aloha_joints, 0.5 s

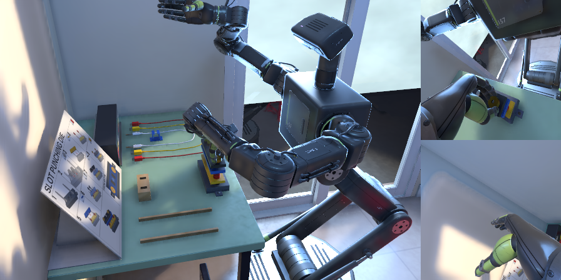R joints 116 53 -61 123 -144 89 -24, 468 -206 564, 85 51 17, 51 -86 2, 96, tips 15 -12 123, 21 106 124, 4 106 125, -13 107 122, -28 104 102. L joints 98 30 -88 98 130 -76 -63, 374 21 132, 0 0 -100, 62 79 0, 20, tips 14 -28 124, 25 -62 125, 7 -62 125, -10 -43 56, -22 -42 51. Torso joints 306. Camera 608 1001 815, -18 -83 -52, -98 21 0
[1.703, 0.519, -1.539, 1.704, 2.265, -1.331, -1.092, 0.21, 0.014, -0.028, 0.124, 0.025, -0.062, 0.125, 0.007, -0.062, 0.125, -0.010, -0.043, 0.056, -0.022, -0.042, 0.051, 2.018, 0.919, -1.057, 2.141, -2.511, 1.547, -0.416, 1.00, 0.015, -0.012, 0.123, 0.021, 0.106, 0.124, 0.004, 0.106, 0.125, -0.013, 0.107, 0.122, -0.028, 0.104, 0.102, 0.306]

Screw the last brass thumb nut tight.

[1.682, 0.371, -1.515, 1.528, 2.314, -1.619, -1.457, 0.05, 0.019, -0.058, 0.111, 0.021, -0.045, 0.119, 0.006, -0.048, 0.118, -0.011, -0.043, 0.056, -0.021, -0.041, 0.051, 2.019, 0.916, -1.057, 2.138, -2.511, 1.548, -0.418, 1.00, 0.015, -0.012, 0.123, 0.021, 0.106, 0.124, 0.004, 0.106, 0.125, -0.013, 0.107, 0.122, -0.028, 0.104, 0.102, 0.305]
